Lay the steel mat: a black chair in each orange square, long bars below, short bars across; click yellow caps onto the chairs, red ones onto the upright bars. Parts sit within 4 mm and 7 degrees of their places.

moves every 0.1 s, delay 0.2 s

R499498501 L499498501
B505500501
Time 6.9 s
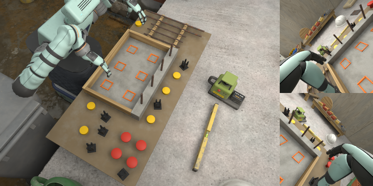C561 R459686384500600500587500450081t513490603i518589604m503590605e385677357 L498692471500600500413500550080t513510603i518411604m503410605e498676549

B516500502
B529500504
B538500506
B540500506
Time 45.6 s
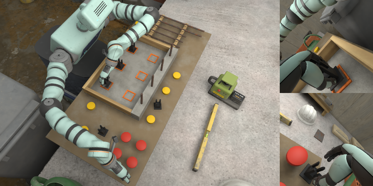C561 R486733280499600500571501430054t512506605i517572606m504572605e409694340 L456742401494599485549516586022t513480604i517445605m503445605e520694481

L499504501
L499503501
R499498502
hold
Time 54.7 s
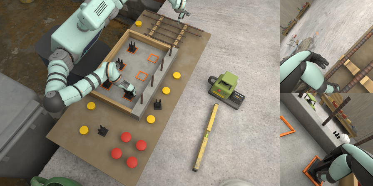C561 R490742384501600498591499458022t513520604i516554605m503554605e413686344 L572739523494599490453489413051t512493604i518428605m503429606e509686560

hold
hold
hold
R498502500502500500500t500519495i501487496e500500500
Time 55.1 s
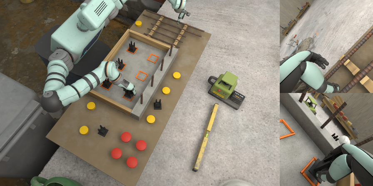C561 R490740384501600498592499460022t513520604i516554605m503554605e413685344 L572739523494599490453489413051t512493604i518428605m503429606e509686560

R499506500503501500500
R499507500
R499506500
R499504500
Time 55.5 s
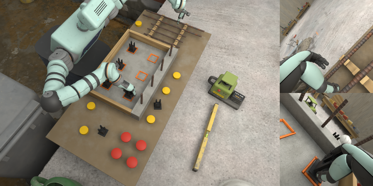C561 R490743384501600501591500459022t512520605i518554605m503554605e413686343 L572739523495599490453489413051t512493604i518428605m503429606e509686560

R499503500
hold
hold
hold
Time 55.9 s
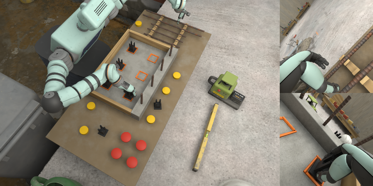C561 R490744384501600501591500459022t511520604i518554605m503554605e413686343 L572739523495599490453489413051t512493604i518428605m503429606e509686560

R499499500500501500500
R499496500501502500500
R498491500501504500500t503520495
R498488500500505500500
R499490501500504500500
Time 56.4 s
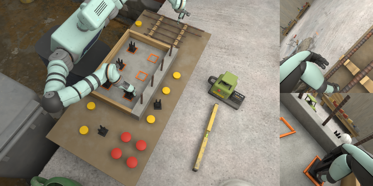C561 R490743384500600502590501456022t511520605i518554605m503554605e413685344 L572739523494599491453489413051t512493604i518428605m503429606e509686560

R499494501500502500500
R499496500500501500500
hold
hold
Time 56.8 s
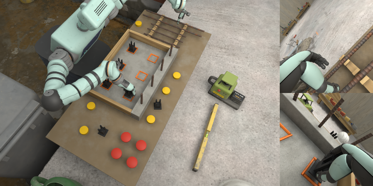C561 R490740384500600502588501452022t512520605i518554605m503554605e414684344 L572739523495599490453489413051t512493604i518428605m503429606e509686560

hold
R499503500499499500500
R500507499499499501500
R500507500500499501500
R499505500
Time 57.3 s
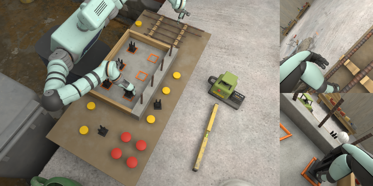C561 R490741384500600501588501453022t512520605i518554605m503554605e414685344 L572739523495599490453489413051t512493604i518428605m503429606e509686560

R498504500
R499503500
R499501500
hold
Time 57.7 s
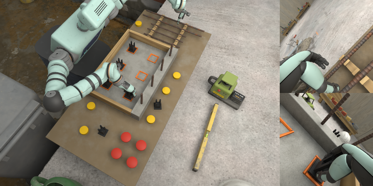C561 R490744384499600501588501453022t512520605i518554605m503554605e415686344 L572739523495599490453489413051t512493604i518428605m503429606e509686560

hold
Rt502515496i499490497m501495499
R499498500t501505499i500497499m500498500
Rt500499500i500501500m500501500
R499497500t500499500i500501500
R499494500t500498500i500502500m500502500
R499489501t500498500i500502500m500503500
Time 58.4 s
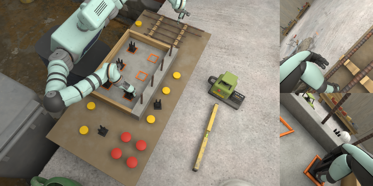C561 R490744384499600501588501453025t512518605i518555606m503555605e415686344 L572739523494599490453489413051t512493604i518428605m503429606e509686560

R499482501t500495500i500507500m500506500
R498477499t500491500i500512500m500511500
R497474497t501489500i500515500m500514500
R494475493t501493499
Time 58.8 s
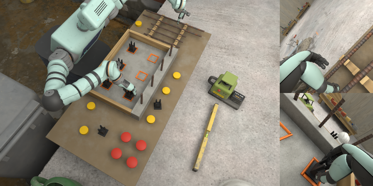C561 R490737384499600501588501453036t512513605i518561606m503561605e413683344 L572739523495599490453489413051t512493604i518428605m503429606e509686560

R487478484
R480481475t500499500
R474489466
R472497459
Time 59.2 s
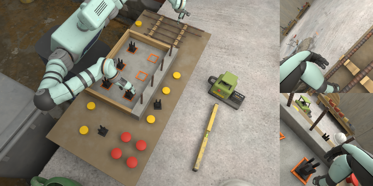C561 R485728377499600501588501453053t513506604i518572606m503572605e403683343 L572739523494599490453489413051t512493604i518428605m503429606e509686560

R472503457499499500500
R472507456
R472507456499499500500
R472506457
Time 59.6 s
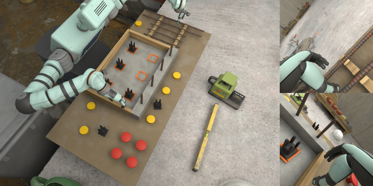C561 R473729358500600501589501454054t513506605i518572606m503572605e381689343 L572739523494599490453489413051t512493604i518428605m503429606e509686560

R473503459499499500500e471512509
R476501463e478512507
R481500471500499500500e484507506
R484500478e489502505
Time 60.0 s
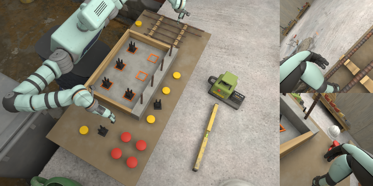C561 R462732340500600500590500456054t513506605i518572606m503572605e366695348 L572739523494599491453489413051t512493604i518428605m503429606e510686560

R489502486e495502502
R495502493499500500500
R498501497
hold
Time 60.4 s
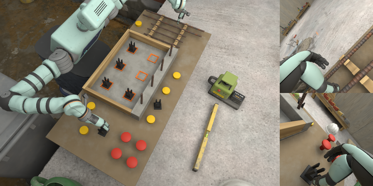C561 R457733332500600500590500456054t513506605i518572606m503572605e362696350 L572739523495599490453489413051t512493604i518428605m503429606e509686560

hold
hold
R499503501t500504500i500496500m500495500
R499508502
R499514502t500504500m500495500
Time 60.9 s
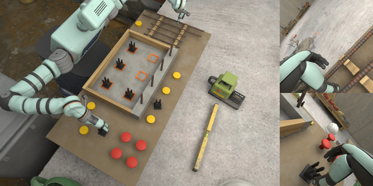C561 R457733332500600500590500456054t513506605i518572606m503572605e362696350 L572739523495599491453489413051t512493604i518428605m503429606e509686560

R499519501t500504500i500496500m500495500
R499521500t500504500i500495500m500495500
R499520500t500504500i500495500m500495500
R499515501t500504500i500495500m500495500
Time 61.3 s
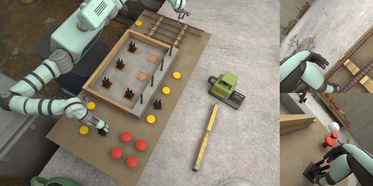C561 R457741332500600500590500456043t513511605i518568606m503565605e361696350 L572739523495599490453489413051t512493604i518428605m503429606e509686560

R499508501t500504500i500494500m500495500
R499503500t500504500i500494500m500495500
Rt500505500i500494500m500495500
Rt500505500i500493500m500495500
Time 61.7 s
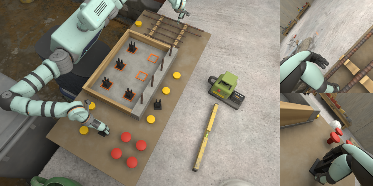C561 R457747332500600500590500456033t513515605i518561606m503559605e362696350 L572739523495599491453489413051t512493604i518428605m503429606e509686560

Rt500505500i500493500m500495500
Rt500501500i500493500m500495500
R499497501t500508498i499495498m500499499
R499494501t501516496i499492497m500497498
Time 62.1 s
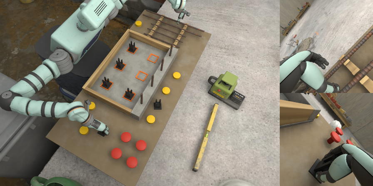C561 R457747332500600500590500456024t513518605i518555606m503555606e362696350 L572739523495599491453489413051t512493604i518428605m503429606e509686560

R501490502t502523493i499489495m500496497
R506484507t502521494
R511479513i499487495m500493498
R517476521
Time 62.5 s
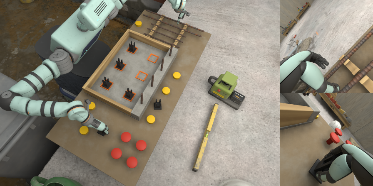C561 R458745333500600500590500456022t513520604i518554606m503555605e363696349 L572739523495599491453489413051t512493604i518428605m503429606e509686560

R523474528
R527473534
R529474538
R530477541500501500500
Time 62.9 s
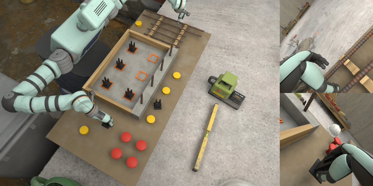C561 R466734343500600500590500456022t513520604i517554605m503554605e373692345 L572739523495599491453489413051t512493604i518428605m503429606e509686560

R529481544
R528485546e550481499
R528488546e550478504
R526492547500501500500
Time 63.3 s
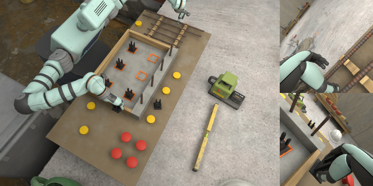C561 R480726362500600500589500455022t513520604i517554605m503554605e392685343 L572739523495599491453489413051t512493604i518428605m503429606e509686560

R525498548
R525502549501501499500
R524506549
R522511548
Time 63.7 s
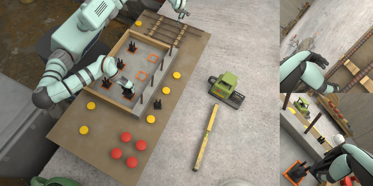C561 R492724383499600499589500454022t513520604i517554605m503554605e415677348 L572739523495599491453489413051t512493604i518428605m503429606e509686560

R521514547
R519517544500501499500
R516519539
R512519530
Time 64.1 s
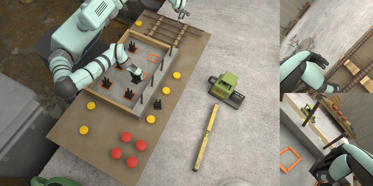C561 R502730404499600499589500453022t513520604i517554605m503554605e437673360 L572739523495599491453489413051t512493604i518428605m503429606e509686560

R508518521501500500500
R504514512
R501509505
Rt501520494
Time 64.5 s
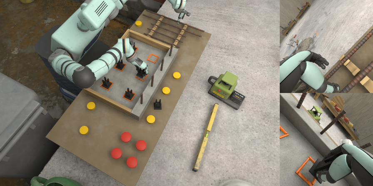C561 R507738417499600499588500453022t513520604i517554605m503554605e447675367 L572739523495599490453489413051t512493604i518428605m503429606e509686560

hold
hold
R499499500
hold
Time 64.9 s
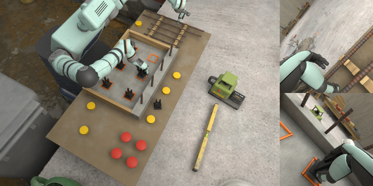C561 R508740417499600499588500453022t512520604i517554605m503554605e448675368 L572739523495599490453489413051t512493604i518428605m503429606e509686560

R499502500500498499500
R499505499500496499500
R498506499
R499506499500499500500
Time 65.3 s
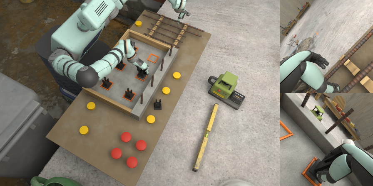C561 R508741417500600500589500455022t512520604i517554605m503554605e448677367 L572739523494599490453489413051t512493604i518428605m503429606e509686560

R499505500
R499503500
hold
R498499500
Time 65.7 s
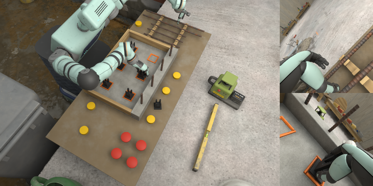C561 R508744417500600499590500456022t512520604i517554605m503554605e449678366 L572739523494599490453489413051t512493604i518428605m503429606e509686560

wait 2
Rt500515496i500490497m501495498
R499498500t500505499i500497499m500498499
R499497500t500499500i500501500m500501500
Rt500499500m500501500
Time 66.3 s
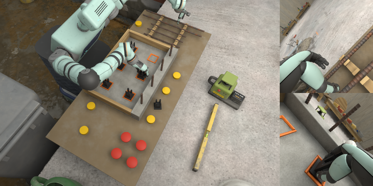C561 R508745417500600499590500456022t512520604i517554605m503554605e449678366 L572739523494599490453489413051t512493604i518428605m503429606e509686560

R499494499t500499500i500502500m500502500
R498489500t500498500i500502500m500503500
R498481500t500495500i500507500m500507500
R499473499t501490500i500512500m500512500
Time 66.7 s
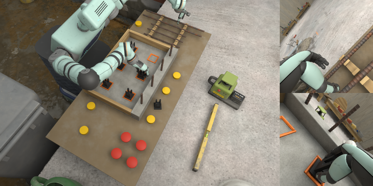C561 R508743417500600499590500456026t512518605i517556605m503556605e448677366 L572739523494599490453489413051t512493604i518428605m503429606e509686560

R502467497t501489500i500514500m500514500
R505463495500499500500t501493500i501510500
R512465488502497499500
R518470479505494499500t500499500
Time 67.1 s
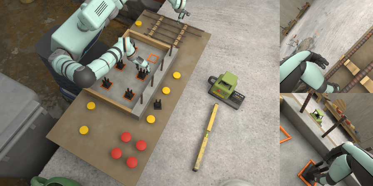C561 R509731416500600499590500456048t513508605i517569605m503569605e444672366 L572739523495599490453489413051t512493604i518428605m503429606e509686560

R521476468508491500500
R520480458510488499500
R516486451511487499500
R512492448511486500500
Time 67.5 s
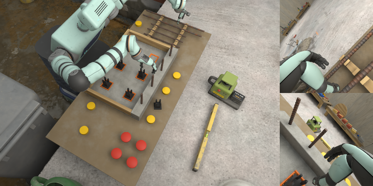C561 R517719406499600509594503467053t513506605i518572605m503572605e438678357 L572739523494599490453489413051t512493604i518428605m503429606e509686560

R512502449511486500500 L498498500
R513512450510487501500
R513520456509489501500
R512524466507491501500
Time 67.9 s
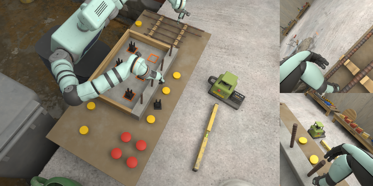C561 R524718384495597526599508488053t513506605i518572605m503572605e434690349 L572739523495599490453489413051t512493604i518428605m503429606e509686560

R509524477504494501500
R505522487501497500500e509513502
R502516494500499500500
R500509498
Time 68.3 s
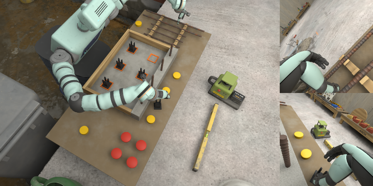C561 R529729370489593534599511501053t513506605i518572605m503572605e437699349 L572739523495599490453489413051t512493604i518428605m503429606e509686560

R499505500
hold
hold
hold
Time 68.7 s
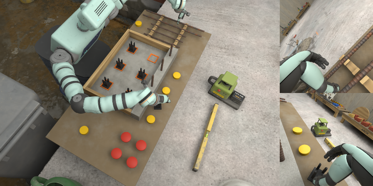C561 R530733369489593534599511501053t513506605i518572605m503572605e438700349 L572739523495599490453489413051t512493604i518428605m503429606e509686560

hold
R498502500500500499500t500503500i500498500m501497500
R498508499t500505500i500495500m501495500
R498514499
R498519500t500505500i500495500m500495500
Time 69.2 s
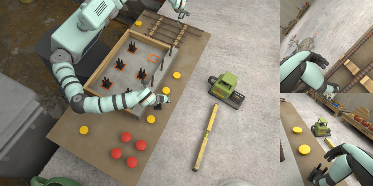C561 R529734369490594534599510501051t513507605i518571605m503571605e437701348 L572739523495599490453489413051t512493604i518428605m503429606e509686560

R498521500t500504500i500495500m500495500
R499521500t500504500i500495500m500495500
R499515500t500504500i500495500m500495500
R499508500t500504500i500494500m500495500
